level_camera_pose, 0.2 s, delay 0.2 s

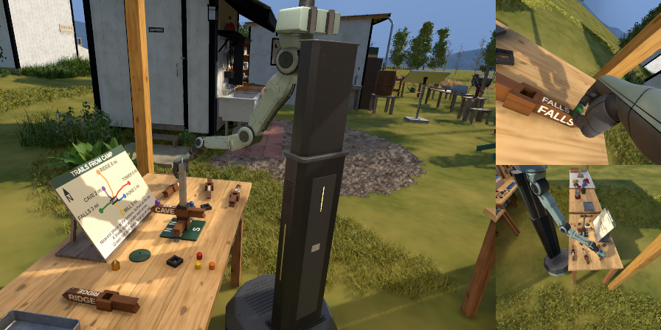R -362 689 1716, -5 100 2, -93 -5 37, 0, tips 21 54 142, 19 86 151, 8 54 76, -13 52 68. Base. Camera 740, 2 33 94, 100 -5 0
R409672679495600502407495537000t500500500i500500500m500500500r500500500 B500500500

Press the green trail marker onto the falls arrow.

R410672679497600502408497538002t500492501i500497500
